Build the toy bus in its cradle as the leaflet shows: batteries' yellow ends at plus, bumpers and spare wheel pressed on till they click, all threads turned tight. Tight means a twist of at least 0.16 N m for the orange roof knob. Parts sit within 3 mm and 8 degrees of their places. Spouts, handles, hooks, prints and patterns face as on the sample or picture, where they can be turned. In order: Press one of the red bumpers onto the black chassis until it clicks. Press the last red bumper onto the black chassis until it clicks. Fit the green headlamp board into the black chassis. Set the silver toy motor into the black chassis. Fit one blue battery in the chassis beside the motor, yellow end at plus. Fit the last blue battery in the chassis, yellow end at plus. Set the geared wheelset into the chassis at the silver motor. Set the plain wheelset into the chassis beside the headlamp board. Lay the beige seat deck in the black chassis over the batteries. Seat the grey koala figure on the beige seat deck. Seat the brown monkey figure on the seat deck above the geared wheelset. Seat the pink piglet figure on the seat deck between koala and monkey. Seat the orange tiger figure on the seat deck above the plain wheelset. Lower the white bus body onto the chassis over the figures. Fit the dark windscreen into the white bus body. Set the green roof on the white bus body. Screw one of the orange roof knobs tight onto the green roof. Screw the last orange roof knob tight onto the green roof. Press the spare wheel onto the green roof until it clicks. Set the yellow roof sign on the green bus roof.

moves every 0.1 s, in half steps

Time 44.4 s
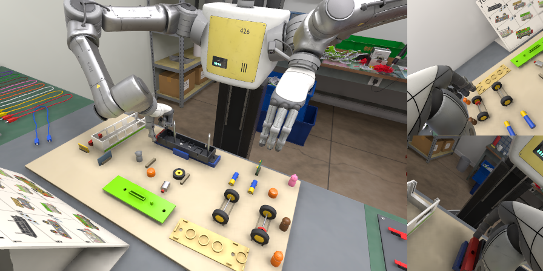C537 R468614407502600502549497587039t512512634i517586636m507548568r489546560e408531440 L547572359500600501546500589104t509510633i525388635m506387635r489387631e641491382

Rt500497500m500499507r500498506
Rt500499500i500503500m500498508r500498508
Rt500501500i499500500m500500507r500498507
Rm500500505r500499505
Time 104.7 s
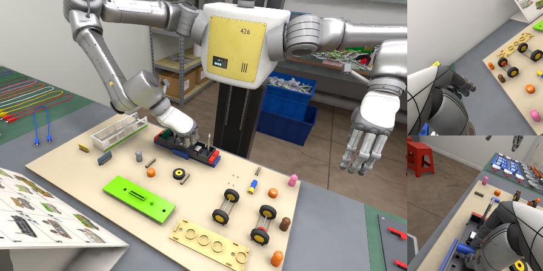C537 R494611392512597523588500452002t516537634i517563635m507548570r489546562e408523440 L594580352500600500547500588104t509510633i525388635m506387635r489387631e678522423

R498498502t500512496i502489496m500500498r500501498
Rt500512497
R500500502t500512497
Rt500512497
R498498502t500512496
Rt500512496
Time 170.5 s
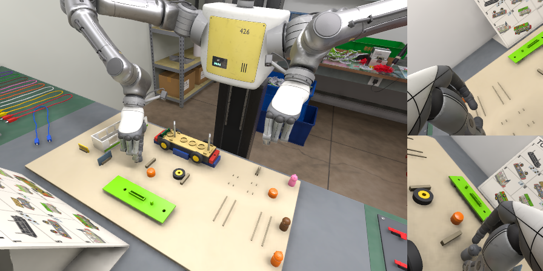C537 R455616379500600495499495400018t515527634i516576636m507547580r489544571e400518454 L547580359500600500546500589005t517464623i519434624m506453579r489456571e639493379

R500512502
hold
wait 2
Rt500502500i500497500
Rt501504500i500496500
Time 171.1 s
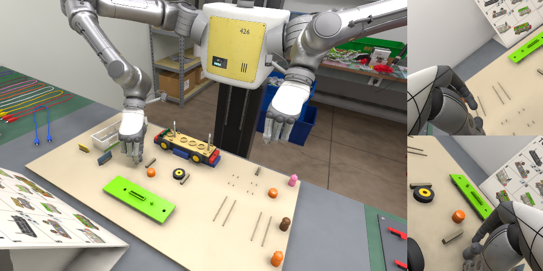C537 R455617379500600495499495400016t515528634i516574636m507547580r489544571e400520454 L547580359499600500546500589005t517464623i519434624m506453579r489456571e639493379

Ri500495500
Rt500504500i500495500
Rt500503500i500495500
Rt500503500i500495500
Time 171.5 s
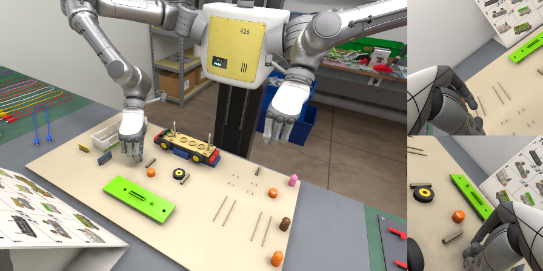C537 R455617379500600495498495400009t516533634i516568636m507547580r489544571e400520454 L547580359500600500546500589005t517464623i519434624m506453579r489456571e639493379

Rt501503500i501495500
Rt501503500
Ri501496498
Rt501507498i501491497m500500497r500500498
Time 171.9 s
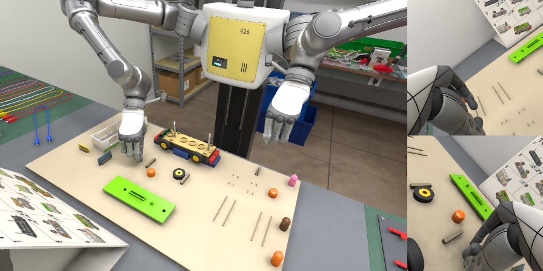C537 R455617379500600495498495400007t516533634i517566636m507547580r489544571e400520454 L547580359500600500546500589005t517464623i519434624m506453579r489456571e639493379

Rt502511497i502488496r500500497
Rm500500496r500500497
Rt502511497m500500497r500500497
Rt501512497i501488497m500500497r500500497
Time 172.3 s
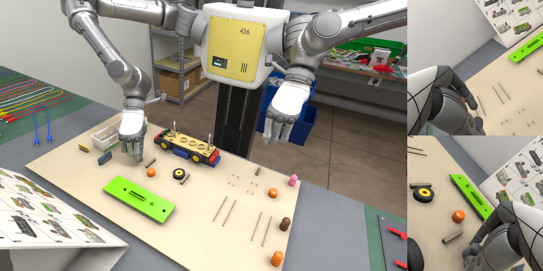C537 R455617379500600495498495400006t516534634i518565636m507547576r489544567e400520454 L547580359500600500546500589005t517464623i519434624m506453579r489456571e639493379

Rt501511497m500500497r500500497
hold
Rt501511497i502488496m500500497r500501497
R502488504
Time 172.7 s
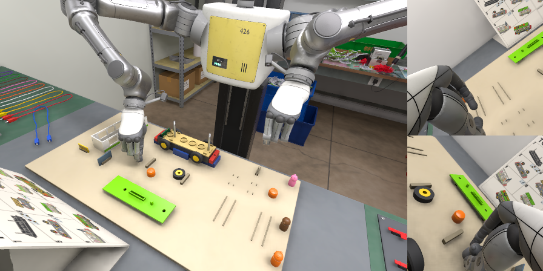C537 R455617379500600495498495400006t516534634i517565636m507547573r489544564e400520454 L547580359500600500546500589005t517464623i519434624m506453579r489456571e639493379

R504466504t501512497m500500497r500501497
R519446511500492500500
R543432521500478500500t502511496m500500497r500501498 L500498504
R562426530500466500500e515434509
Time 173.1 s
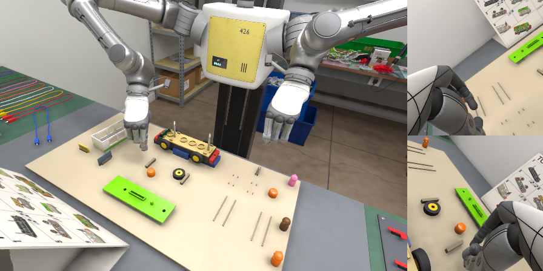C537 R462605382500600495509495401006t516534634i517565636m507547569r489545561e401512456 L547580359500600500546500589005t517464623i519434624m506453579r489456571e639493379

R572424536500462498500
R578424537500460498500t502512497m500501499r500501500
R581424539502458498500
R581442539502456500500
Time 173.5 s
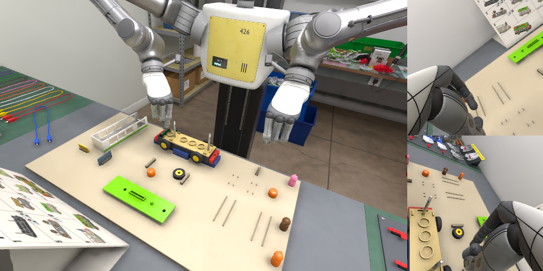C537 R478589389502600495538495408007t516534634i517564636m507548568r489546560e405498458 L547580359500600500546500589005t517464623i519434624m506453579r489456571e639493379

R583476539502456498500
R566518532502466498500
R537562518500480498500
R513576509
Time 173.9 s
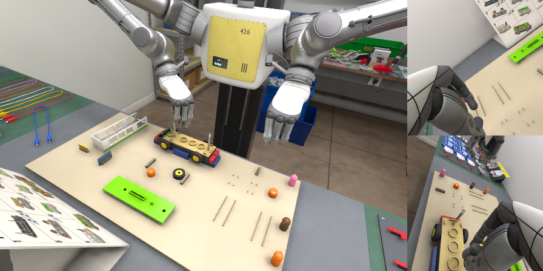C537 R490594394502600496556495418007t516534634i517564636m507548568r489546561e409499451 L547580359499600500546500589005t517464623i519434624m506453579r489456571e639493379

R502560506e494550474
R500534504
R502512504
hold
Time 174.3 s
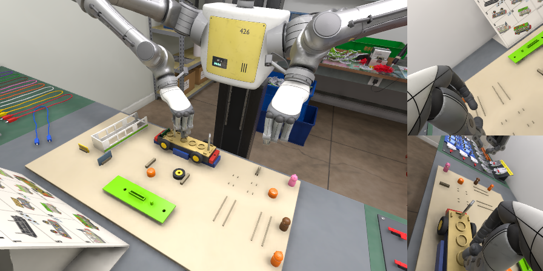C537 R490603395503600496557495418007t516534634i517564636m507548568r489546561e408506448 L547580359499600500546500589005t517464623i519434624m506453579r489456571e639493379

hold
hold
R498502502500496500500
R498508502500494500500
R500510502500496498500
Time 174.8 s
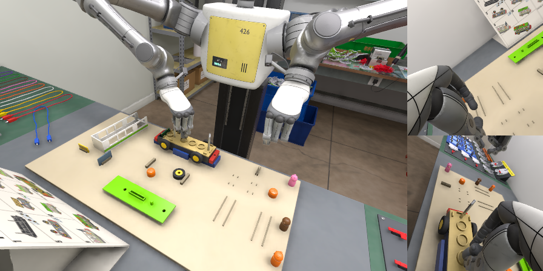C537 R490603395503600496559495419007t516534634i517564636m507548568r489546561e408506447 L547580359499600500546500589005t517464623i519434624m506453579r489456571e639493379

R500512502
R498512502500500500500
R500512504
R500508504
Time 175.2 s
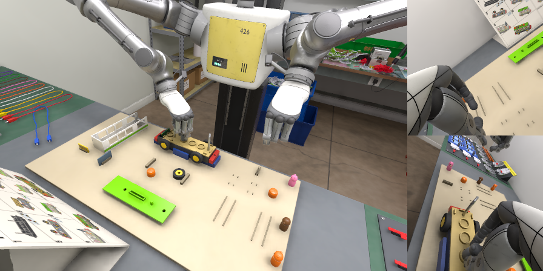C537 R490606395504600496559495420007t516534634i517564636m507548568r489546561e407509447 L547580359499600500546500589005t517464623i519434624m506453579r489456571e639493379

hold
R500500502
hold
hold
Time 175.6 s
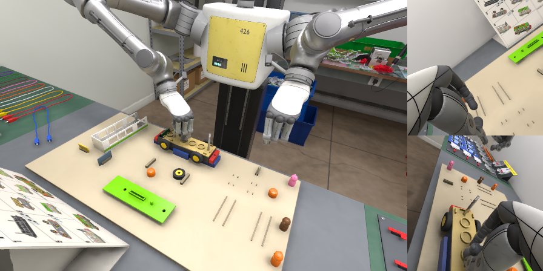C537 R490607395504600496559495420007t516534634i517564636m507548568r489546561e407510446 L547580359499600500546500589005t517464623i519434624m506453579r489456571e639493379

Rt502509498i501492498
Rt500503499i500497499
Rt500499500i500501500
hold
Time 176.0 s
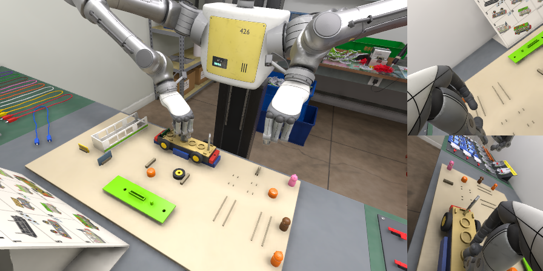C537 R490607395504600496559495420009t516532634i517566636m507548568r489546561e407509446 L547580359499600500546500589005t517464623i519434624m506453579r489456571e639493379

Rt500499500
Rt500499500i500501500
Rt500497500i500503500
Rt499496500i499504500
Rt499497500i499504500m500500502r500499502
Rt500499500m500499505r500499505
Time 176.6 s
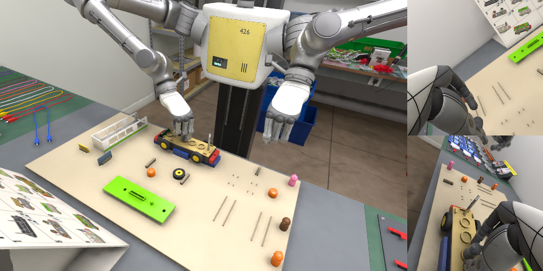C537 R490607395504600496559495420015t515528634i516570636m507548568r489546561e407510446 L547580359499600500546500589005t517464623i519434624m506453579r489456571e639493379

Rt500502500r500497507
Rm499499507r500498507
Rt500501500m499500505r500499505
Rm500501504r500500503
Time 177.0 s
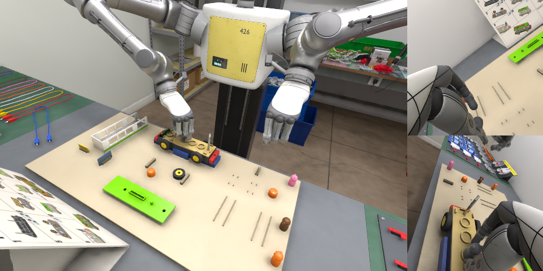C537 R490607395504600496559495420013t515530634i516572636m507547576r489543569e407510446 L547580359499600500546500589005t517464623i519434624m506453579r489456571e639493379

R500496504i500500499m500500502r500500502
R500480504m500500502
R500464502m500500502
R500456502m500500502
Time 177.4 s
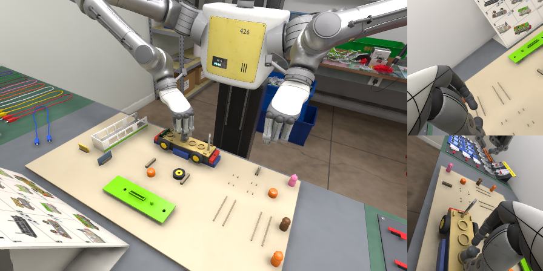C537 R490603395504600496559495420013t515530634i516572635m507547578r489543571e408506448 L547580359500600500546500589005t517464623i519434624m506453579r489456571e639493379

R500458502m500500502
R500474502
hold
hold
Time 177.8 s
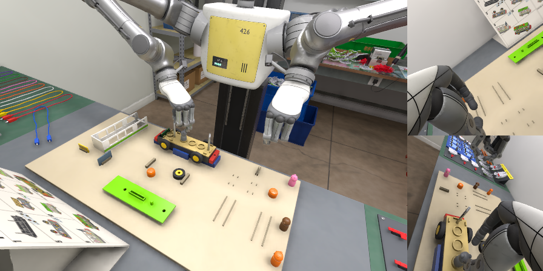C537 R490597395504600496559495420014t515530634i516572635m507547580r489543571e409500450 L547580359499600500546500589005t517464623i519434624m506453579r489456571e639493379

hold
hold
hold
R500500506
hold
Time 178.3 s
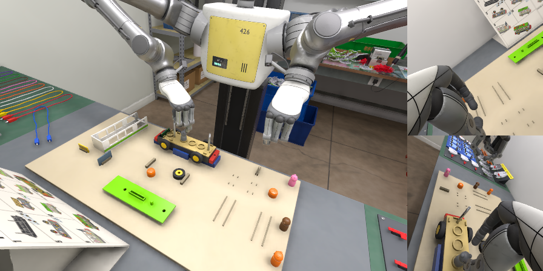C537 R490597395504600496559495420014t515530634i516572635m507547580r489543571e409500450 L547580359499600500546500589005t517464623i519434624m506453579r489456571e639493379

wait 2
Lt500501501i499499502
Lt498508506i498489508
Lt495524512i497472512
Lt493536510i498465508m500500501
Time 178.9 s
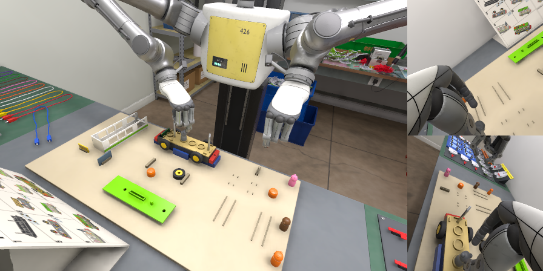C537 R490598395504600496559495420014t515530634i516572635m507547580r489543571e409501450 L547580359499600500546500589020t515473630i516421633m506453580r489456571e639493379

Lt494536503i500471502
Li501481498
hold
Lt499504499
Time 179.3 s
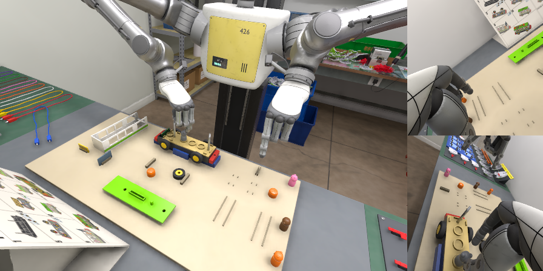C537 R490598395504600496559495420014t515530634i516572635m507547580r489543571e409501450 L547580359499600500546500589072t509508633i516388634m506453580r489456571e639493379

hold
R498486504 L502502498500500498500t501493501i500503501
R492466506500504500500 L503508490498502496500t502489501i500507501
R471454516500516500500 L505512484496504494500t502487501i500510501
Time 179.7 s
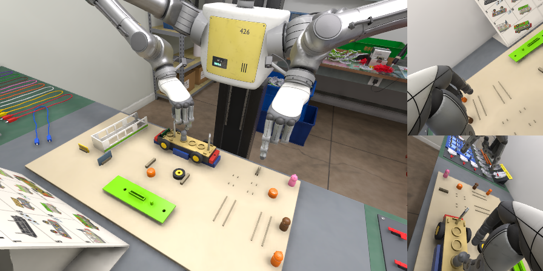C537 R489596395504600496559495419014t515530634i516572635m507547580r489543571e409498452 L548581358500600500547500589068t509506634i516389635m506453580r489456571e639493379

R440454530502534502500e472470572 L505514482496504494500t502489500i500510500
R414460539502548502500e466478590 L507516478494504494500t502490500i500510500
R401468544502556502500e464488600 L508522469492504493500t502490500i500510500
R395472547502558502500e466494604 L512528463491506491500t502489500i500510500
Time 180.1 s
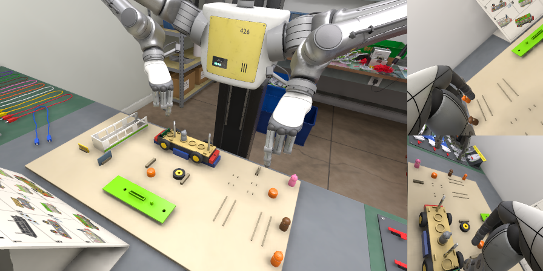C537 R472586402502600496529496404014t515530634i516572635m507547580r489543571e401493471 L549585352506600495550502587044t512490634i517405636m506453580r489456571e637495377

R395474547504558502500e474494604 L512528461491506489500t502489500i500510500
R395474547504560502500e482498599 L512528459491506491500t502491500i500511500
R395474547504560502500e486502597 L513530459491506491500t501492500i499511500
R397474546504558502500e493506589 L515530457489508489500t501493500i500511500
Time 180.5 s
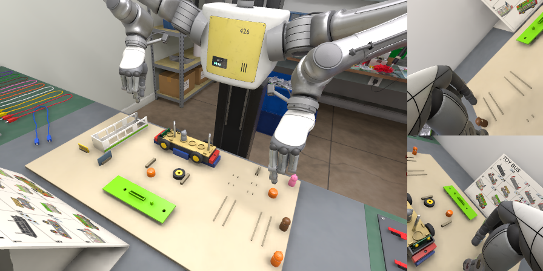C537 R449580412501600498485498401014t515530634i516572635m507547580r489543571e397493495 L552592342513599489554502584026t514478634i516418636m506453580r489456571e634496374

R405478544504554502500 L513532457489508489500t501494500i500505500
R424490533504542502500 L512530459489506491500t500499500i500505500
R453508519504526502500 L514530463492506493500t500502500i500501500
R479516509502514502500 L514528465492506493500t500498499i500506499m500500499r500500499
